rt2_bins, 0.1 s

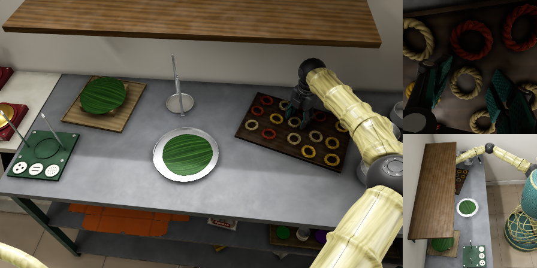R 944 -426 31, 1 0 -100, -68 -73 -1, 61. Base. Camera 106 -189 958, 61 10 -78, 12 -99 -4

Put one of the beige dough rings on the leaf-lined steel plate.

0 128 128 126 128 128 128 116 128 128 128
